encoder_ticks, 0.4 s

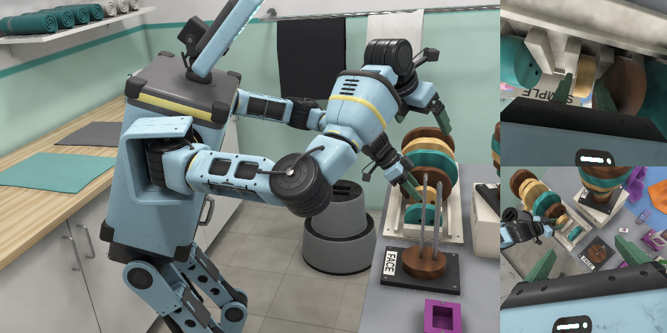R joints 110 35 -51 86 -100 93 7, 612 -182 377, 44 37 -82, 64 -77 0, 110. L joints 90 20 -79 78 41 -60 48, 677 68 62, 62 -17 -77, 27 96 0, 41. Torso joints 448. Base. Camera 340 -1202 765, -11 90 -42, 99 7 -10
3297,2442,1472,3024,907,3110,2131,110,3073,2280,1152,2932,2516,1369,2594,41,448,0,0,2048

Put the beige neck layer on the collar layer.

3297,2442,1472,3024,907,3110,2131,110,3074,2280,1153,2931,2517,1368,2593,1,448,0,0,2048
